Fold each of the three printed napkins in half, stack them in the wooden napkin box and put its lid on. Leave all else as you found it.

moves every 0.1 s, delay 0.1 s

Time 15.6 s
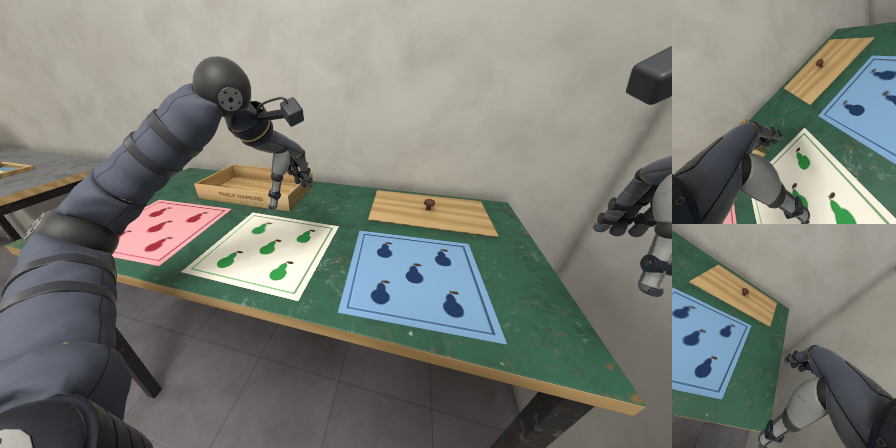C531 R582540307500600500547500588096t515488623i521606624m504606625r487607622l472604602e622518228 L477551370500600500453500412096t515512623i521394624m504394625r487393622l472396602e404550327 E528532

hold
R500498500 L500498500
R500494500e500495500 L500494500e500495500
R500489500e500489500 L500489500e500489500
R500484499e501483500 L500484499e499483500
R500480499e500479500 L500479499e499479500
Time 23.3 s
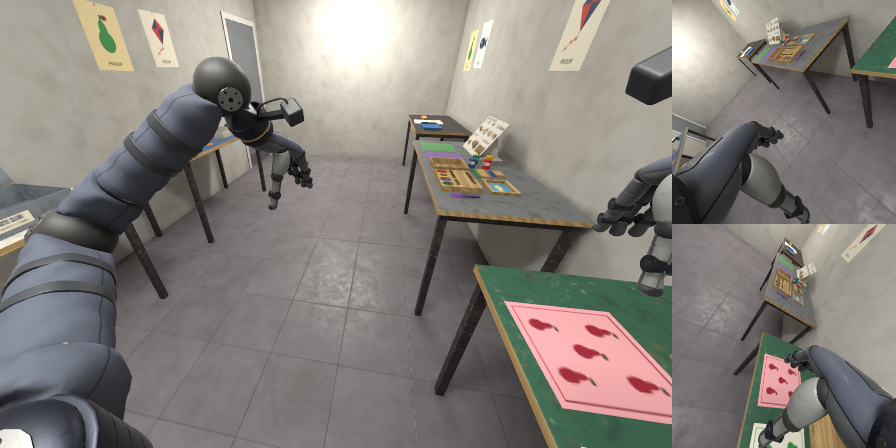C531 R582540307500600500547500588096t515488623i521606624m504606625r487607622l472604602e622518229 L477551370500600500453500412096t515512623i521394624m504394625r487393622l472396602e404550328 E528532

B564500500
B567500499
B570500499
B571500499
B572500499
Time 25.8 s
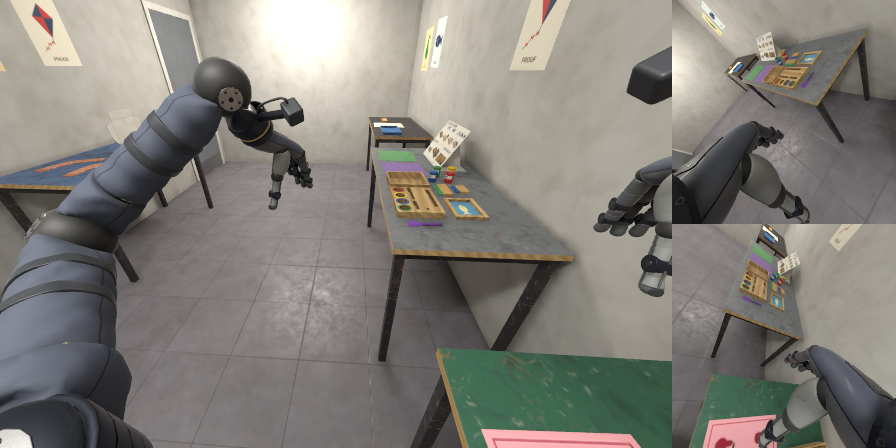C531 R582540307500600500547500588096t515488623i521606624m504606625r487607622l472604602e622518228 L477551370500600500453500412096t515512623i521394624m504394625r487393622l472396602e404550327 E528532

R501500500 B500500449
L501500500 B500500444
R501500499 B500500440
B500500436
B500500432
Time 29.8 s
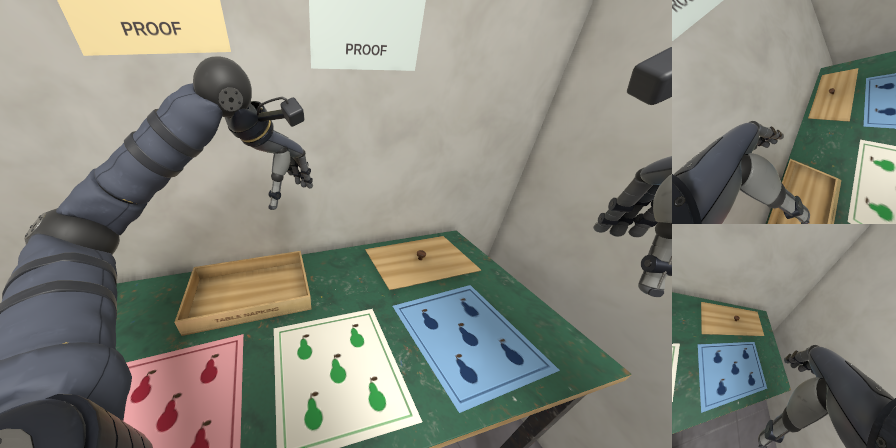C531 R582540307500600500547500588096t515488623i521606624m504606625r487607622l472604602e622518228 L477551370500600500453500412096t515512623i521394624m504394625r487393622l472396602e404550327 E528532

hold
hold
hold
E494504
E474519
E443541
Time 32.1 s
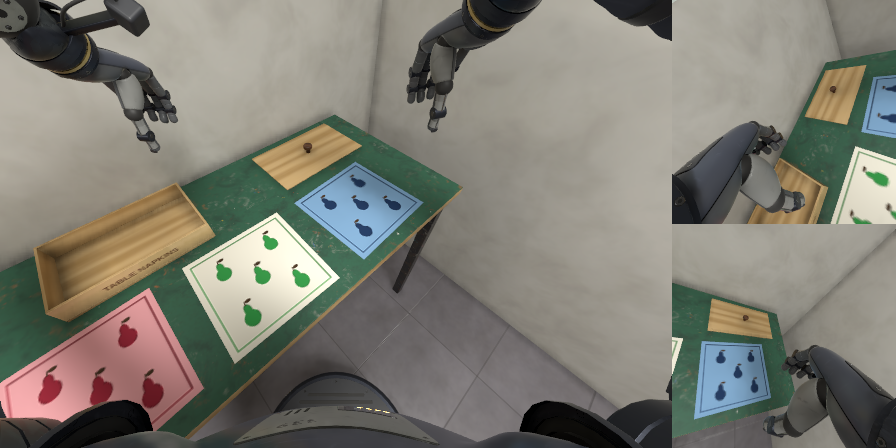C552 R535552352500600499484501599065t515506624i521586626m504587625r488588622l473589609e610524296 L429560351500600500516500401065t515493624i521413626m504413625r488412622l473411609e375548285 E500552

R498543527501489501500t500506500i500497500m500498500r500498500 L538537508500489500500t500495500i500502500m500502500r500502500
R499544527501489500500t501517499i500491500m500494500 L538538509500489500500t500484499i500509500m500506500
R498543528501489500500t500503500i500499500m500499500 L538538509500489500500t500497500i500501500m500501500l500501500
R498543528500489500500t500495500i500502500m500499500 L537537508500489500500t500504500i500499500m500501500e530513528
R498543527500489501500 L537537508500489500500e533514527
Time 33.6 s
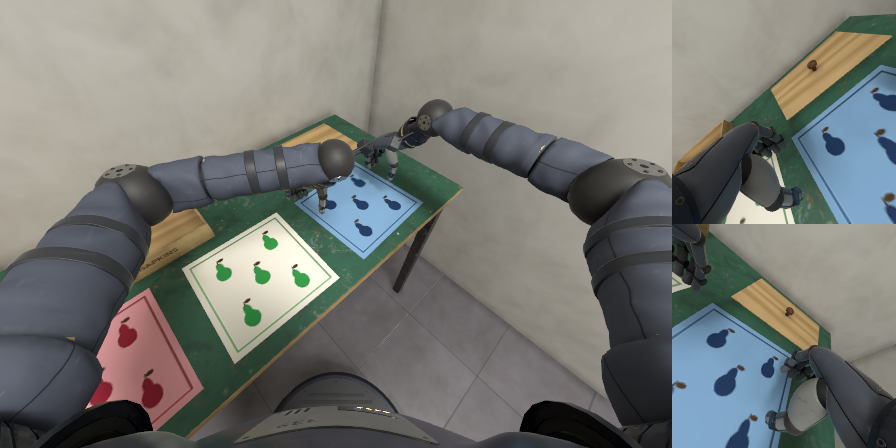C552 R532619395500600499432501574060t515510624i521585626m504584625r488585622l472587609e590561313 L488619364500600500568500427060t515490624i521416626m504416625r488415622l473413609e431568318 E500552

R498521515501496500500 L521521504500496500500
R499515511501497500500 L515515503500497500500
R499507506 L508507502
L503502500
R500499500500500500500
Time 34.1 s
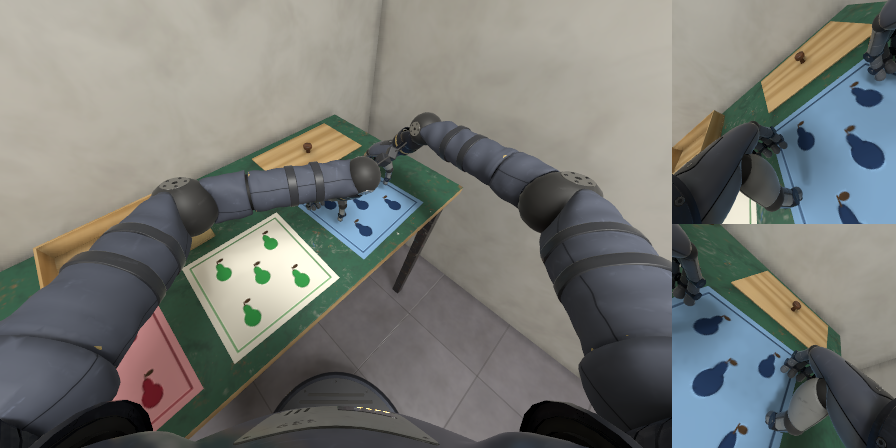C552 R531628401500600500428500570060t515510624i521585626m504584625r488585622l472587609e582567315 L496627366499600500572501430060t515490624i521416626m504416625r488415622l473413609e440572318 E500552

hold
hold
R500501499 L501501500
R504505497 L504506497
R508509495 L508511495500500499500
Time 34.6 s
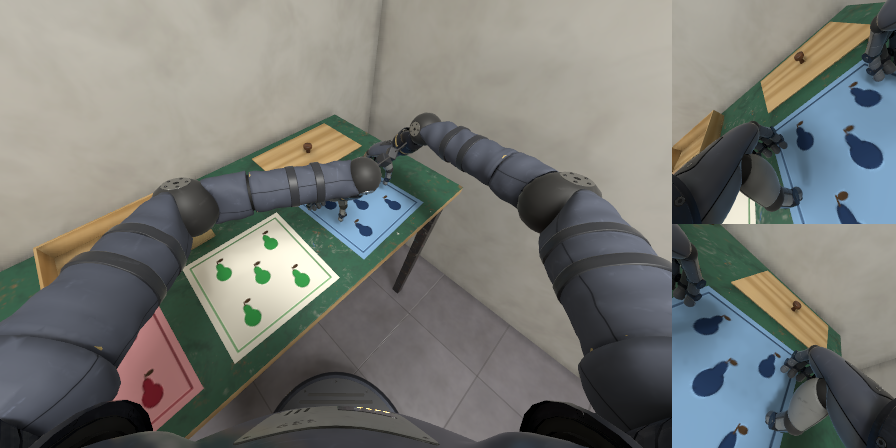C552 R532628401500600500428500570060t515510624i521585626m504584625r488585622l472587609e583567315 L497628366499600500572500430060t515490624i521416626m504416625r488415622l473413609e441573318 E500552

R507507496 L507512496
R503504498 L503508499
R500502499 L499502500
R499502500
R500502500 L499500500
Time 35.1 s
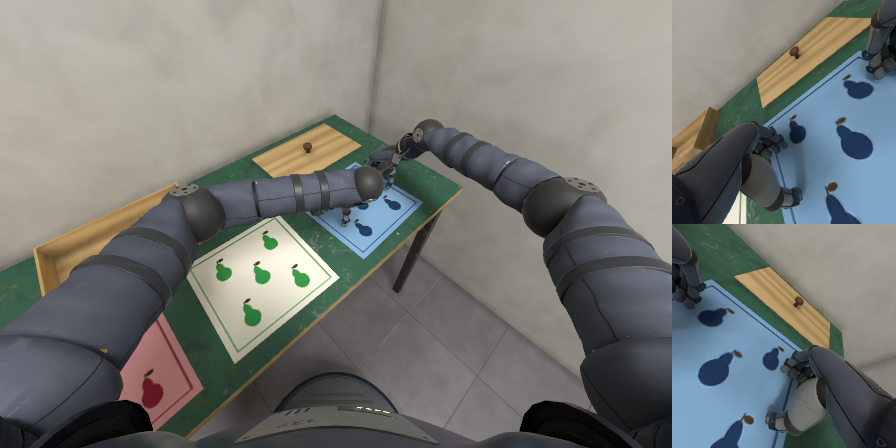C552 R533631400500600500428500570060t515510624i521585626m504584625r488585622l472587609e585568314 L499632365500600500572500430060t515490624i521416626m504416625r488415622l473413609e442575318 E500552

R500503500 L501502500
R500504500 L501503500
R500504500 L500504500
R500503500 L499504500
R500503500 L500503499
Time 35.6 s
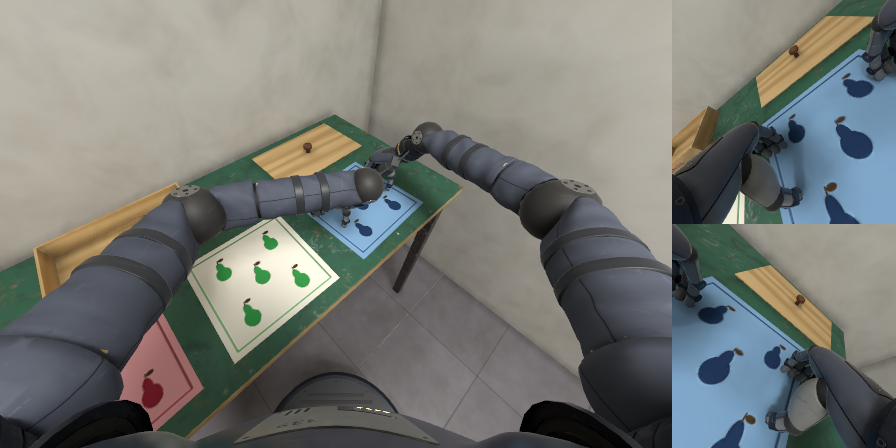C552 R534633400500600500428500570060t515510624i521585626m504584625r488585622l472587609e584569314 L499633365500600500572500430060t515490624i521416626m504416625r488415622l473413609e442576317 E500552

R500503499 L500503499
R500503499
R500502500
hold
hold
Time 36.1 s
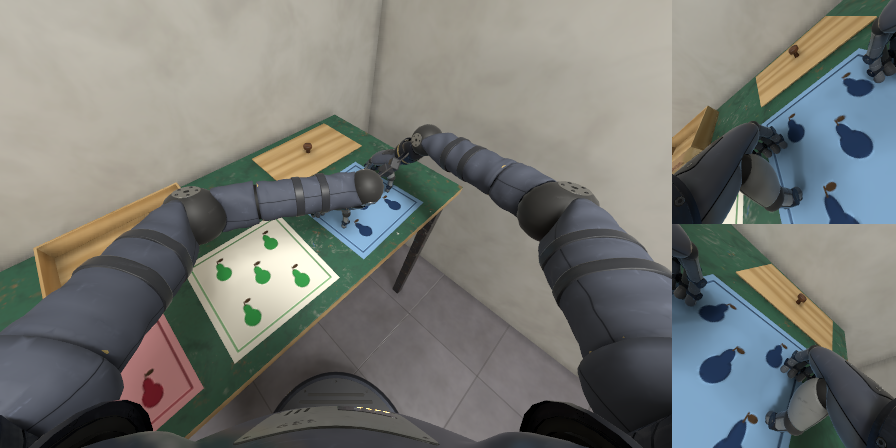C552 R533634400500600500428500570059t515510624i521585626m504584625r488585622l472587609e583570314 L499634365500600501572500430060t515491624i521416625m504415625r488415622l473413609e442576317 E500552

hold
R500501500 Li500501499
R500502500 L500503500
R500504500m500501500
R500505500
R500505500499501500500 Li500499501
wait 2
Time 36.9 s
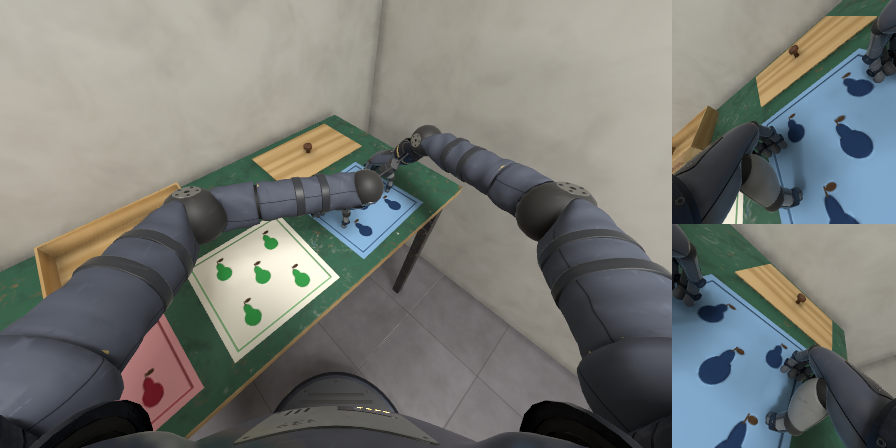C551 R533634400500600500429500570060t515509624i521584626m504584625r488585622l472587609e583570314 L499634365500600501572500430061t515491624i521416626m504415625r488415622l473413609e442576318 E500552

hold
L500504500
Rm500502500 Lm499501501
Ri500500499
Rm500502501
Rm500502501
R499505498t501505500i500494500m500496500r500495500l500496500 L498504498t500495500i500504500m500505500r500505500l500504500
R496506495m500495500 L495504495
R493507493t501505500i500494500r500495500l500496500 L493504493t500495500i500504500r500505500l500504500
R491507491t502505500i500496500m500495500r500495500l500497500 L491504491t499495500i500505500m500505500r500505500l500504500
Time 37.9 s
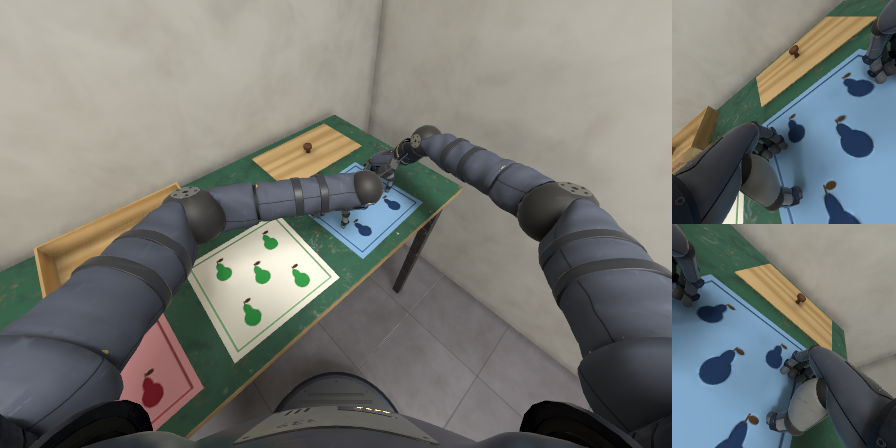C551 R533634400500600500429500571056t513510624i521580625m504583625r488581622l473584610e584570314 L498634365500600501571501430057t516489624i521418626m504417625r488419622l473417609e441576317 E500552

R490507490i500496500m501495500r500495500l500496500 L491504491t498496500i500505500m500505500r500505500l500504500
R490506490t505505501i500496501m501496501r500495500 L490504491t498496500i500505500m500505500r500505500l500504500
R490506490498499501500t505505501i500496501m501496501r500495500l500497500 L491504492499500500500t498496500i499506500m499505500r500505500l500504500
R491506491t505505500i500496500m500496500r500495500l500497500 L492504492t498496500i499506500m499505500r500505500l500504500
Rt504505500i501494500m500495500r500495500l500496500 L494504495499500499500t498496500i499506500m500505500r500505500l500504500
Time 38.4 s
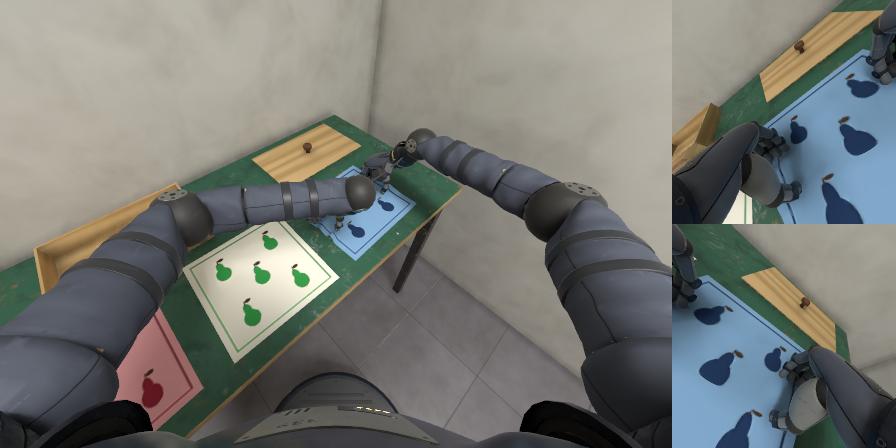C551 R529634396499600500429499570045t511514624i520573626m504575625r488573622l472578610e586570313 L494633360501600501571500430043t517483625i522424626m504425625r488427622l473424609e435577317 E500552

R499507498t504506500m500495500r500495500 L499504500t498495500i499507500m500505500r500505500l500504500
R503507502i501495500m500495500r500495500l500496500 L503504504t499495500i499507500m500505500r500505500l500504500
R506507504t502506500i500494500m500495500r500495500l500496500 L506504505499500500500t499495500i500507499m500505500r500505500l500504500
R509507507t501506500i500493500m500495500r500495500l500496500 L510505507t500495500m500505500r500505500l500505500
R512507508t501506500i499493499m500495500r500495500l500496500 L511505508t500494500i501502499m500505500r500505500l500505500
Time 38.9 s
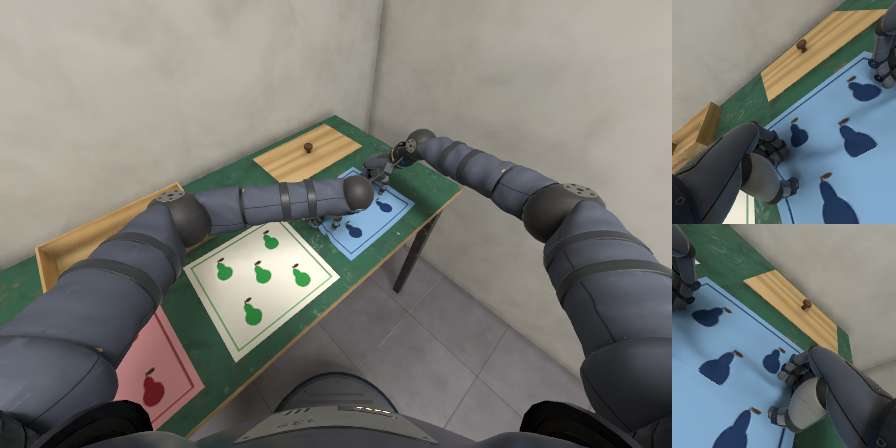C551 R529634397499600499428499570035t515518625i522569626m504568625r488565622l472572610e585571314 L495633362501600502572500430030t514476625i521431626m504433625r488435622l473430609e438577318 E500552

R513507509499501499500t500506500i499492499m500495500r500495500l500495500 L510504509t503494500m500505500r500505500l500505500
R512507508t499505500i499493499m500495500r500495500l500495500 L510504509t504494500m500505500r500505500l500505500
R508507506t496505500i500494500m500495500r500495500l500494500 Lt504494500m500505500r500505500l500505500
R503507501t495505500i500495500m500495500r500494500l500494500 L500504501t504495500i500499500m500505500r500505500l500505500
R498507497t495506500i500495500m500495500r500494500l500494500 L496504497t503494500m500505500r500505500l500506500
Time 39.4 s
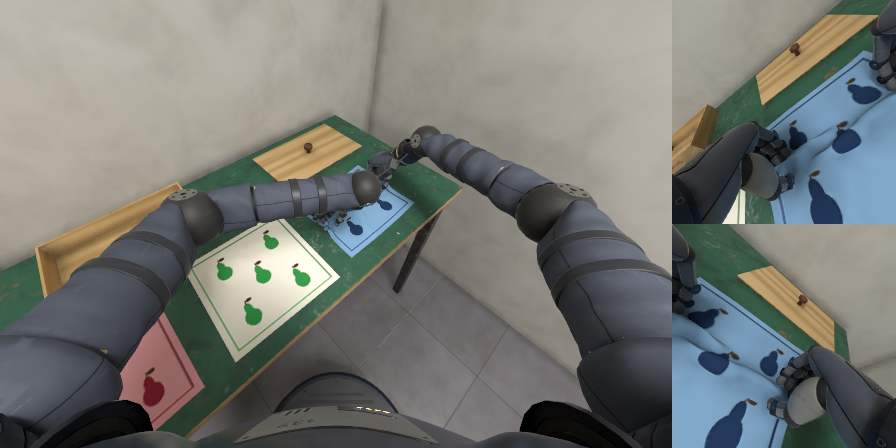C551 R532634400499600499429500570020t520525625i521560626m504561625r488557622l472564610e584571315 L498634364501600501571499430019t512469625i521432625m504440625r488443622l473438609e441577318 E500552

R496507495t495507500i500494500m500494500r500494500l500494500 L494504494t502494500m500505500r500505500l500506500
R493507494t497502499i500494500m500495500r500494500l500494500 L491504493t500494499i500499500m500505500r500505500l500506500
R491507493i500494500m500495500r500495500l501494500 L489504493t498494499m500505500r500506500l500506500e489500499
R491507493i500494499m500494500l501494500 L490504494t497495500m500505500l500506500e490499499
R491506492t502501500i500495499m500495500l500494499 L491503494m500504500
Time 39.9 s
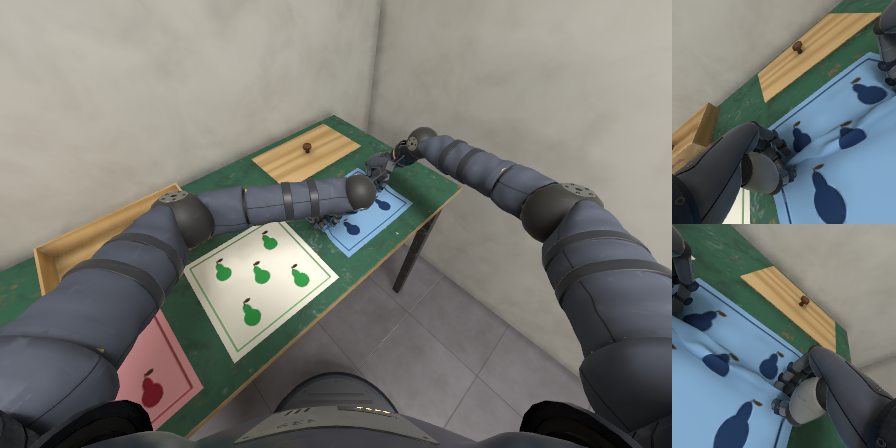C551 R530634397499600499429500571010t513527624i521551626m504553625r488548622l472555610e585570314 L495634361502600501571499430009t518463624i521431625m504448625r488450622l472447610e436577317 E500552

R493504493m500495500 L493502495t497496500i500499500m500504500
R497501497t504513498i499495498m500499499 L497499498t497494499
R500497499t505524493i499490495m501496497 L499495501
R501493500t505532488i498487493m501494496 L501491502t498494500i500499501
R501489500 L501489500t498494498i499501500m501502499r500494500l500495500
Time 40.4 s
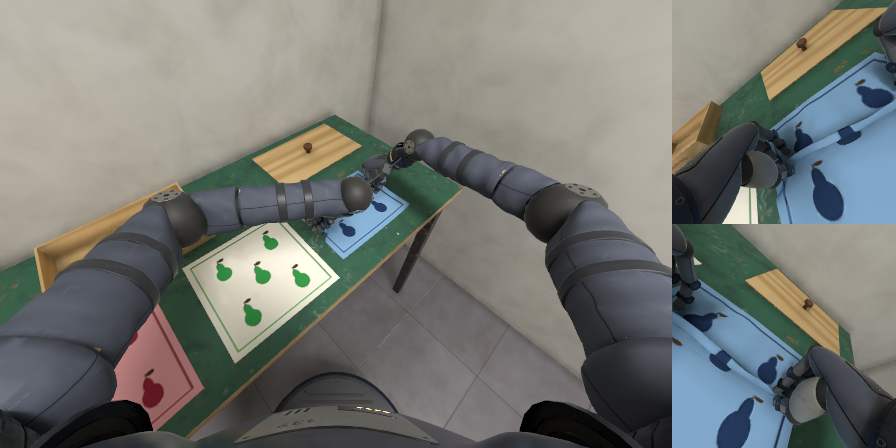C552 R528633394499600498429501570000t514534623i522543623m505546623r488547622l472550609e587570313 L494632359502600501571499430003t517458625i521430625m504452626r488453622l472451610e434576316 E500552

R501489500i496489494m500494498 L501489499t500483492i499508498m501506497l500494500
R500491500t505526488i497487493m500493497e503492500 L500492500t501471487i499516496m501510495r500498500l500497500
Rt505526489i497486493 Lt501471486i500515496m501511494
Rm501492497 Lt500478489
Lm501503498
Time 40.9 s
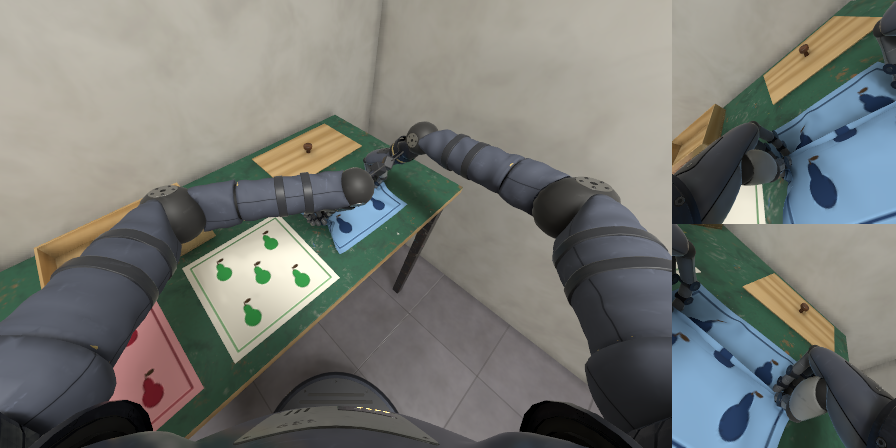C552 R528629395499600499429500570000t513537623i521546624m504546624r488547622l472550609e588567313 L494628360502600501571499430000t518445621i521432625m504460622r488449622l472446610e434575317 E500552

Rt505527488
hold
hold
hold
R499500500
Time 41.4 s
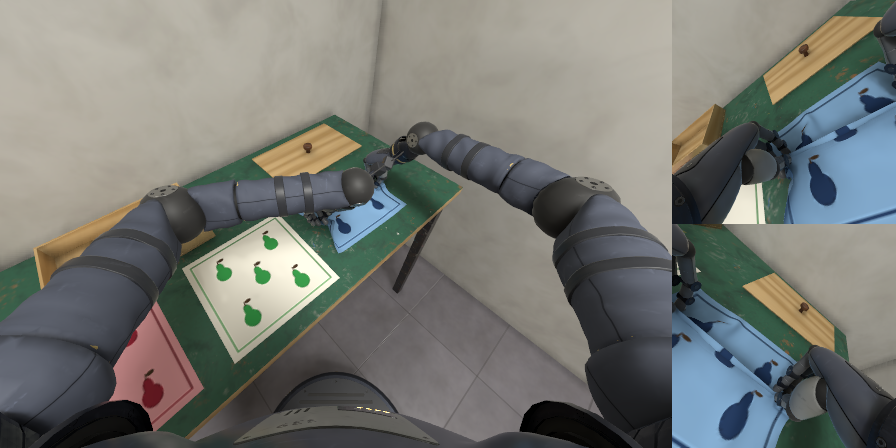C552 R528630395499600499429500570000t514537623i521546624m505546625r488547622l472550609e588567313 L494629360502600501571499430000t519444621i522432625m505460622r488449622l472447610e434575317 E500552

hold
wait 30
Rm500492495
hold
hold
Rm502493496
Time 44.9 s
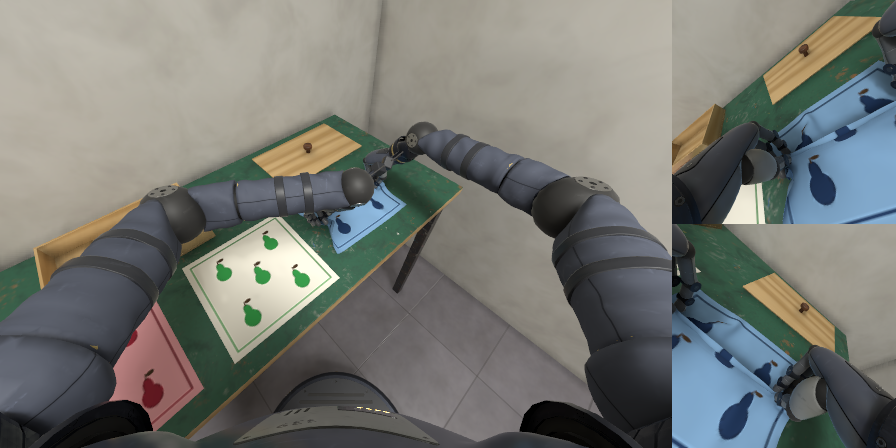C552 R528630395499600499429501570000t513537623i521546624m503546625r488547622l472550609e587567313 L494629360502600501571499430000t519444621i522432625m505460622r488449622l472447610e434575317 E500552

hold
hold
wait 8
R500495500 L499495500
R499489501 L499489500500500501500
R499482501502500501500 L499483501e500483505
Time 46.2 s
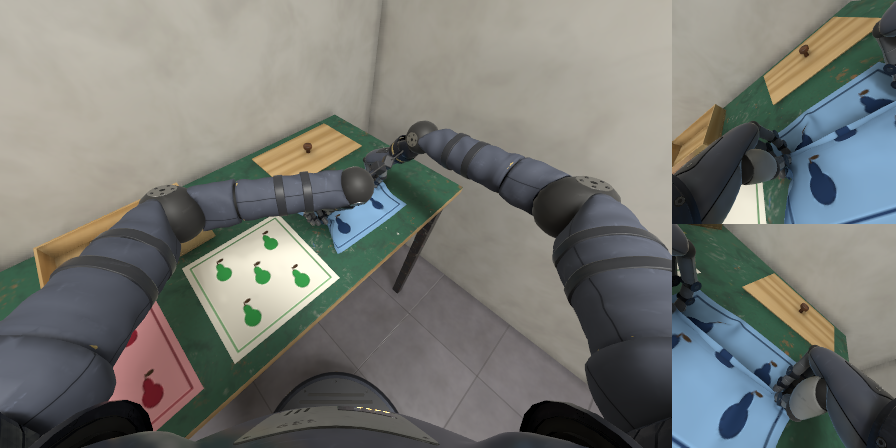C552 R528628395499600499429500570000t513537623i521546624m503546625r488547622l472550609e588566313 L493626360501600501571500430000t519444621i522432625m505460622r488449622l472447610e434574317 E500552

R498478501 L499479501501500502500e500474507
R499474501502500501500 L498474502501500503500e501466508
R497470502502500501500 L498471502501500503500e502463507
R497467502502500502500 L497467502501500502500e499459505
R497465503502500502500 L497465502502500502500e501457504
